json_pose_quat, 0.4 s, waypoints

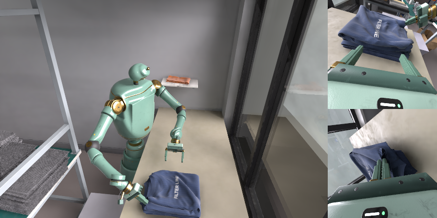R 544 -503 883, 69 29 -67, -61 -26 -74, 2. L 515 -150 920, 43 -81 -41, -88 -47 0, 105. Base. Camera 1044 -1052 1877, -50 73 -47, 82 57 1
{"right": {"position": [0.544, -0.503, 0.883], "rotation": [0.339, -0.762, 0.503, -0.226], "gripper": 0.002}, "left": {"position": [0.515, -0.150, 0.920], "rotation": [0.281, 0.718, -0.433, 0.466], "gripper": 0.105}, "base": [0.000, 0.000, 0.000]}

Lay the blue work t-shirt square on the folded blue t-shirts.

{"right": {"position": [0.539, -0.496, 0.882], "rotation": [0.388, -0.742, 0.486, -0.250], "gripper": 0.000}, "left": {"position": [0.516, -0.150, 0.920]}}
